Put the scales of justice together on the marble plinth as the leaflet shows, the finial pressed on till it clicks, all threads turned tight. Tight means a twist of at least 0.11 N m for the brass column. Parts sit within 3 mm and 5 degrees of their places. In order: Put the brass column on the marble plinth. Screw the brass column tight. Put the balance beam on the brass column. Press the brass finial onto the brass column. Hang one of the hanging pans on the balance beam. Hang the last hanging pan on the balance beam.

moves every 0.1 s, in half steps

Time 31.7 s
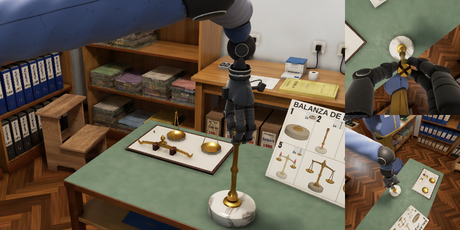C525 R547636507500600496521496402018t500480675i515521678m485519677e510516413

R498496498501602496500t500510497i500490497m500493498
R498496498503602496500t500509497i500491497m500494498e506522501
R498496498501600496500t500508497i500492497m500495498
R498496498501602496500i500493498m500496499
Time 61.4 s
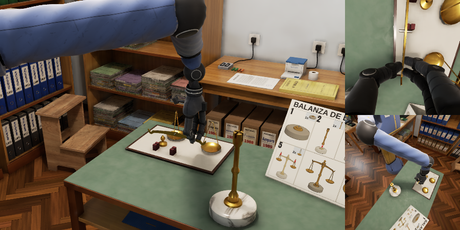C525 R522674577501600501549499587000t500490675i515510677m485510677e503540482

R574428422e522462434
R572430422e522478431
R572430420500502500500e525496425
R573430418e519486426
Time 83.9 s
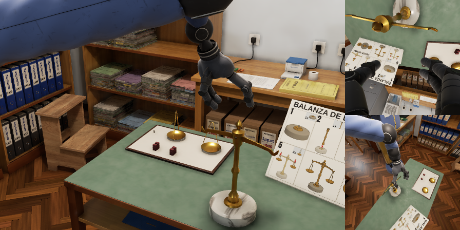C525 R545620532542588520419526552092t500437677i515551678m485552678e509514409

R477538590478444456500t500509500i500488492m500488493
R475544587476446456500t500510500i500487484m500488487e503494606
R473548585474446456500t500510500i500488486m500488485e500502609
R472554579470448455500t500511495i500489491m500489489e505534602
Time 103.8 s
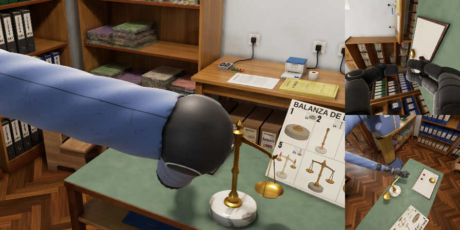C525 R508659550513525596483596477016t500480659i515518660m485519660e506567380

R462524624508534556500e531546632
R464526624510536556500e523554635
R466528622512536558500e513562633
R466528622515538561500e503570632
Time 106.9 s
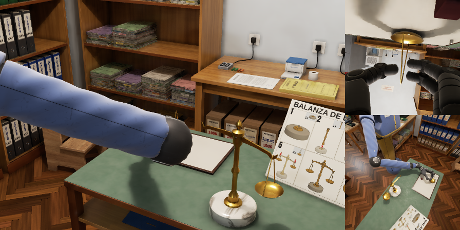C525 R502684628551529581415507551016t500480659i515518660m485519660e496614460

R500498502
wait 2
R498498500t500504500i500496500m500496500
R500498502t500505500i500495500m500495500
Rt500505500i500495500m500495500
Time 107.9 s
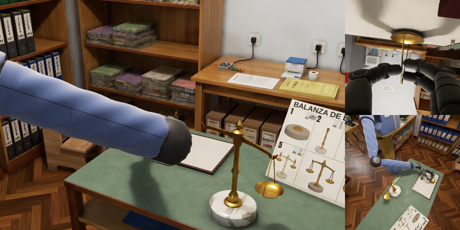C525 R503684628551529581415507551000t500487659i515510660m485510660e496614461

Rt500504500m500496500
Rt500500499i500499499m500500499
Rt500501498i500498498m500498498
Rt500503497i500497498m500497498
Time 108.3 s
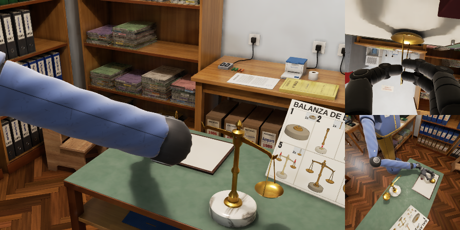C525 R503684628551529581415507551000t500489658i515507660m485508660e496614461

R496496499
hold
Rt500504498
hold
R498490500e501496504
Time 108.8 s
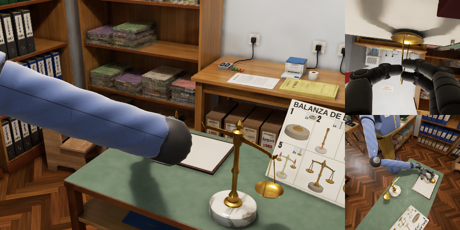C525 R502684628551529581415507551000t500489658i515507660m485508660e496614461

R498480500e506488503
R498466500
R498456500
R498456500
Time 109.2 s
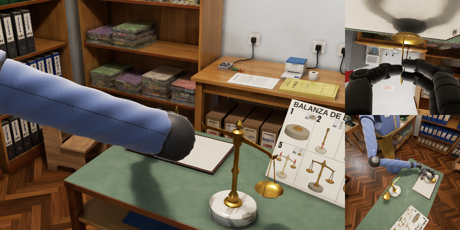C525 R503678628551529581415507552000t500489659i515507660m485508660e498611460

R494464499
R496478499
hold
hold
hold
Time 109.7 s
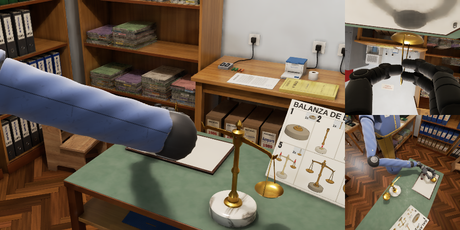C525 R503674628551529581415507551000t500489659i515507660m485508660e499609459

R498492484500502498500
R501486464500504498500
R505480438500508500500e516486458
R508472418500510500500
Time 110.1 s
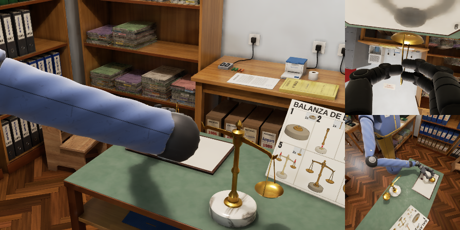C525 R503673623553529580416508553000t500489658i515508660m485508660e501608454

R511466399500510498500
R513464387500512498500
R514462381500514500500e519476414
R512462380500514500500e516472415
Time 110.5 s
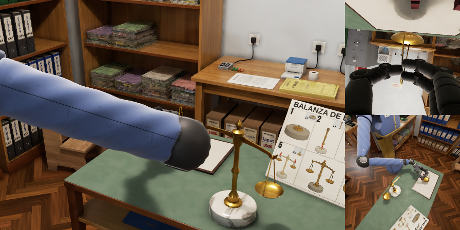C525 R506666601559529575420508560000t500489658i515508660m485508660e505603436

R512462380500514498500e514470415
R512464380500514498500
R512462380500514498500
R512462378500514498500
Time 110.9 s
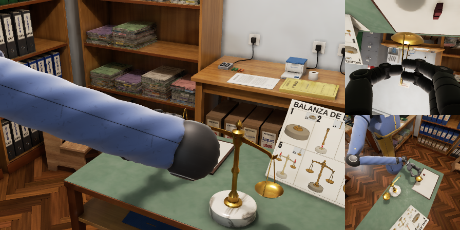C525 R509657572566529569427508567000t500489658i515508660m485508660e508597418

R510462378500514498500e500476419
R510462378500514498500e497476423
R510462378502514498500e493480422
R509464382500514498500e491480422
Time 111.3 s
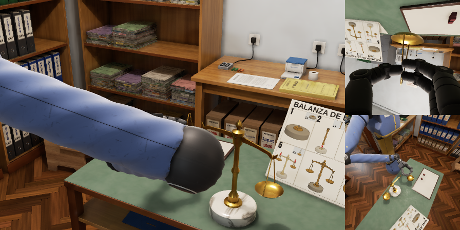C525 R512650546572529563433508574000t500489658i515508660m485508660e507591401

R510466390500512498500e489478426
R512470403500512498500e488476428
R516480432e490476444
R516490460
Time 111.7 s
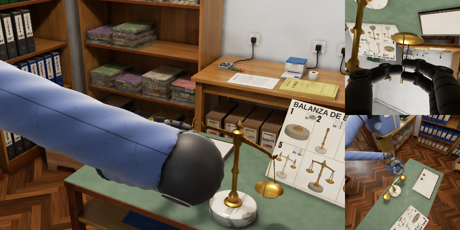C525 R514644528576529558438508578000t500489658i515508660m485508660e505586386

R511496483
R501496496500502498500
hold
hold
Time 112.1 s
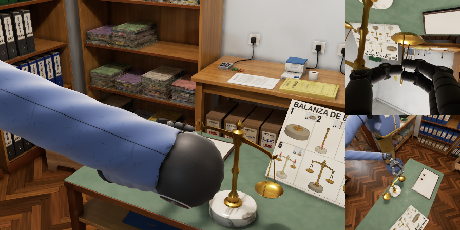C525 R517644524577529557439509579000t500489658i515508660m485508660e504585384

hold
hold
R503494496500500500500
R511492492500498502500
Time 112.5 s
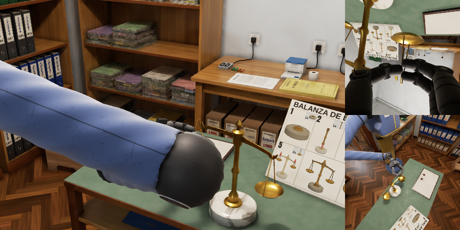C525 R517644524577529557439509579000t500489658i515508660m485508660e504585383

R516496484
R517502480
R512512486
R503518494
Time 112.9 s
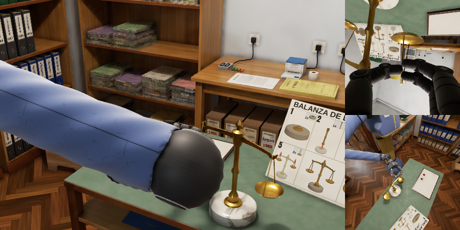C525 R522645521577529557438508578000t500489658i515508660m485508660e503580377

R496522497
R496520499m500496498
R498516500
R496514499
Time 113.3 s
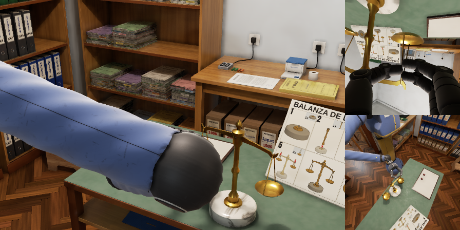C525 R522650521576530558438508578000t500489658i515508660m485508660e503582378

R496508499
hold
hold
hold
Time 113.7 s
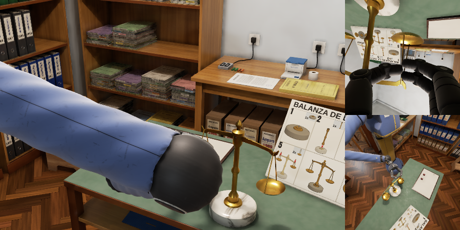C525 R522651521576530558438508578000t500489658i515508660m485508660e503583378

hold
hold
R494496499
hold
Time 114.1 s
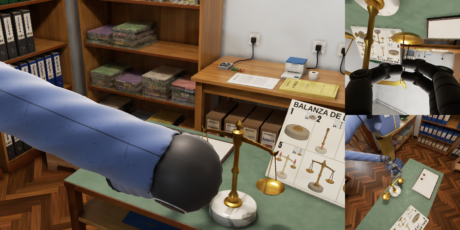C525 R522651521576530557438508578000t500489658i515508660m485508660e503583378

hold
hold
Rt500502499i500499500m500498499
R494496499t500499500i500499500m500499500
Rt500498500i500502500m500502500
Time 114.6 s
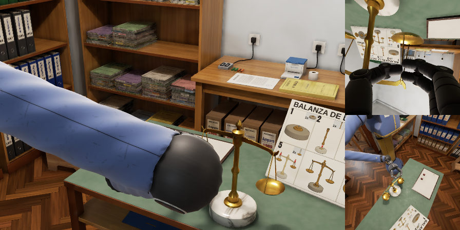C525 R522651520576530558438508578000t500488659i515507660m485508660e503583378

Rt500497500i500503500m500503500
Rt500495500i500508500m500507500
Rt500491500i500512500m500512500
Rm500510500
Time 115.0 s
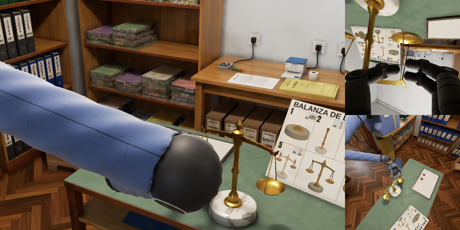C525 R522651520576530557438508578009t500483659i515515660m485514660e503583378

hold
hold
hold
hold
R487494494t500498500i500502500m500502500
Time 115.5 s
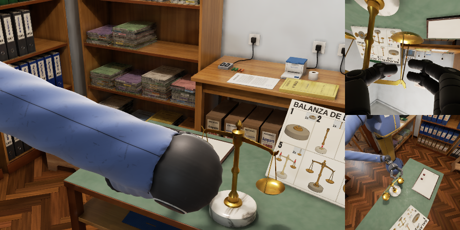C525 R522651520576530557438508578020t500478659i515521660m485521660e503583378

R476488484t500490500i500510500m500510500
R460480472t500484504i500518507m500518507e496496487
R445470462t500482513i500517514m500517514e496498487
R438452456t500486515
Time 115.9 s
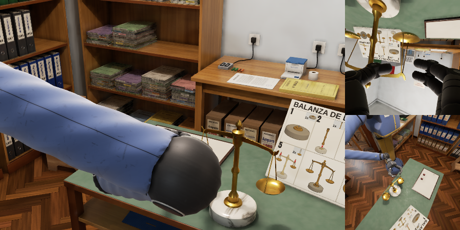C525 R515647515576530558438508578052t500463664i515537668m485537668e502583376

R438438456i500506507m500506507
R443432459t500497504i500505504m500505504e488508474
R450436466e484518471
R463450476e485520476
